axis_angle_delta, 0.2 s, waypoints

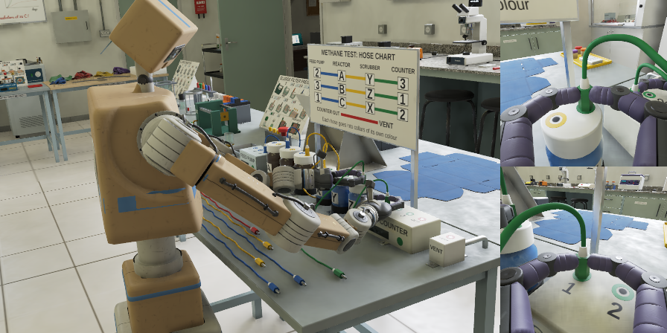R 648 -59 96, 78 62 0, 62 -78 0, 7, tips 0 -13 130, 0 11 131. L 625 31 134, 93 -37 0, -37 -93 0, 7, tips 0 13 130, 0 -10 131. Base. Camera -122 -1327 629, 27 92 -28, 95 -30 -7

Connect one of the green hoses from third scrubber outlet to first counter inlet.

right position: 0.0 0.0 0.1; rotation: 0.56 -0.83 0.04 0.2; gripper: 0.0; thumb: 0.0 1.7 -1.2; index: 0.0 -2.7 -2.1
left position: 0.0 0.0 0.1; rotation: -0.07 -0.93 0.35 0.2; gripper: 0.0; thumb: 0.0 -1.8 -1.3; index: 0.0 2.7 -2.2
base: 0.0 0.0 0.0
